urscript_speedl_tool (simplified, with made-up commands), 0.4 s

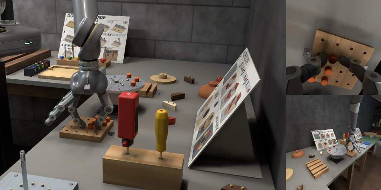R -157 434 981, 0 100 0, -100 0 -5, 25, tips 0 -26 175, 30 124 157, 0 23 178, -30 125 157. Camera 478, 1 33 95, 100 -3 0

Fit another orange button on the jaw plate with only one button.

speedl(in_tool([0.000, 0.000, 0.000, 0.00, 0.00, 0.00]), a=5)
rq_move(230)
set_thumb([0.000, 0.010, 0.003])
set_index([0.000, 0.000, 0.000])
set_middle([0.000, -0.015, 0.000])
set_ring([0.000, 0.000, 0.000])
